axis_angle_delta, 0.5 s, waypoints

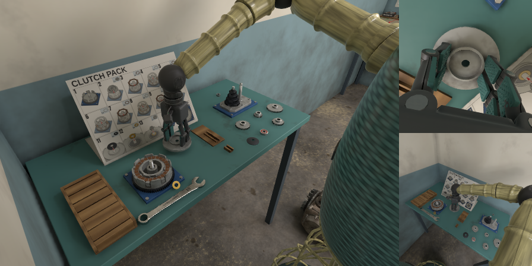R 692 29 43, -1 1 -100, 98 19 0, 55. Base. Camera 179 522 597, 51 -62 -60, -78 -63 -1

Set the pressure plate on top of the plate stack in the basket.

position: -3.2 10.4 7.2; rotation: -0.89 -0.45 -0.02 0.1; gripper: 4.6
base: 0.0 0.0 0.0
